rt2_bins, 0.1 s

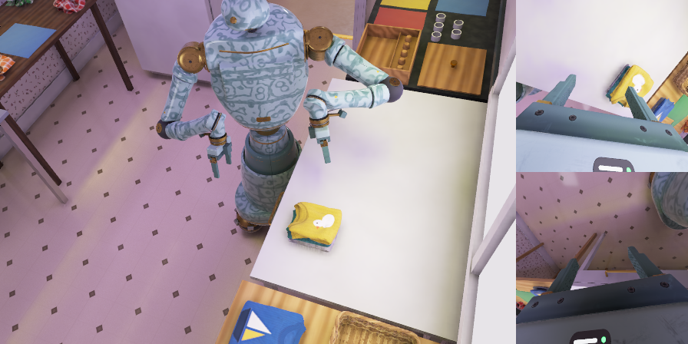R 367 -171 905, 30 -3 -95, -87 40 -29, 90. L 407 230 991, 34 13 -93, 94 -1 34, 90. Base. Camera 1469 108 2279, -61 -8 -79, 2 99 -11

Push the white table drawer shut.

0 128 127 129 128 128 128 46 128 128 128 128 128 128 46 128 128 128
